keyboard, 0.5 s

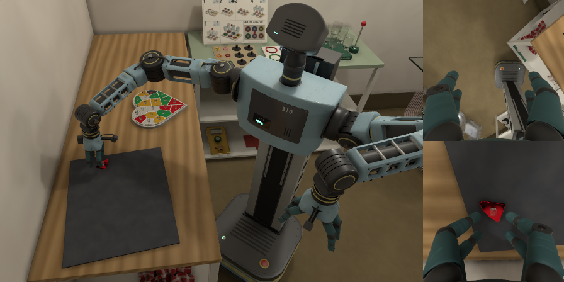R -418 951 855, -7 100 -1, 13 0 -99, 40, tips 19 -28 131, 19 28 131, -19 28 131, -19 -28 131. L 274 710 427, 0 100 0, -82 0 57, 112, tips 19 66 131, 19 -66 131, -19 -66 131, -19 66 131. Base. Camera 995, 3 70 72, 100 -4 0

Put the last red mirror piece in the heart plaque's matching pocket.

R> a2 f15 w1 x25 thumb 0 13 0 index 0 -14 0 middle 0 -13 0 ring 0 14 0
